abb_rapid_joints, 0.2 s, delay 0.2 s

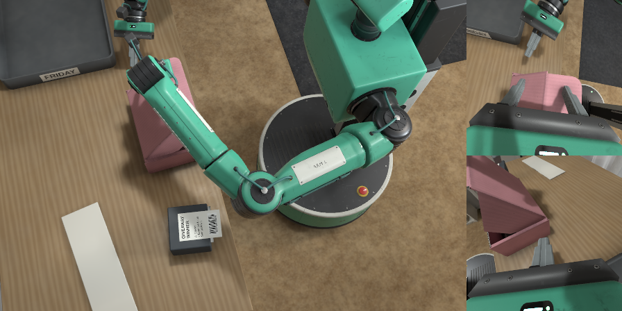R joints 79 55 -70 95 -67 57 -39, 671 -200 116, 28 74 -61, 94 -33 4, 0. L joints 100 18 -78 79 -65 75 -24, 618 -80 224, -5 -58 -81, -100 -1 7, 74. Torso joints 458. Base. Camera 589 653 1310, -10 -37 -92, -97 26 0
T_ROB_R: MoveAbsJ [78.9,54.6,-70.3,95.2,-67.1,56.5,-39.2], vmax, fine, tool0;
T_ROB_R: g_MoveTo 0.0;
T_ROB_L: MoveAbsJ [100.3,17.6,-78.5,79.4,-64.7,75.3,-24.2], vmax, fine, tool0;
T_ROB_L: g_MoveTo 74.3;
Set_torso [458.0];
Set_base [0.0,0.0,0.0];

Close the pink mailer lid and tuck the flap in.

T_ROB_R: MoveAbsJ [79.3,41.6,-68.9,74.5,-59.7,72.5,-60.3], vmax, fine, tool0;
T_ROB_R: g_MoveTo 0.4;
T_ROB_L: MoveAbsJ [100.3,17.6,-78.6,79.6,-65.1,75.0,-24.2], vmax, fine, tool0;
T_ROB_L: g_MoveTo 74.0;
Set_base [-0.1,0.0,0.0];
